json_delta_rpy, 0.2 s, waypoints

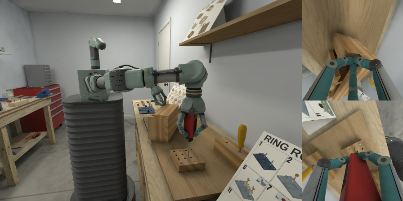R 481 -628 202, 1 0 -100, -52 85 -1, 32, tips 0 -17 144, 27 8 143, -24 13 145. L 506 -108 185, 42 -32 -85, 87 43 26, 1, tips 0 11 147, 6 -3 144, -9 -3 147. Base. Camera 221 -1138 462, 18 96 -22, 98 -18 -1

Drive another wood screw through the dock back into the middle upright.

{"right": {"position": {"x": 0.9, "y": 0.4, "z": 32.8}, "grip": 0.13, "thumb": {"thumb_x": 0.0, "thumb_y": 34.4, "thumb_z": -26.6}, "index": {"index_x": -41.3, "index_y": -17.6, "index_z": -31.0}, "middle": {"middle_x": 46.0, "middle_y": -26.1, "middle_z": -43.2}}, "left": {"position": {"x": 0.1, "y": 0.3, "z": -2.4}, "rotation": {"roll": 0.1, "pitch": 0.1, "yaw": 0.0}, "grip": 0.00, "thumb": {"thumb_x": 0.0, "thumb_y": -14.0, "thumb_z": -10.0}, "index": {"index_x": -12.0, "index_y": 6.0, "index_z": -11.0}, "middle": {"middle_x": 18.5, "middle_y": 9.5, "middle_z": -16.0}}, "base": {"forward": 0.0, "left": 0.1, "turn_left": 0.0}}
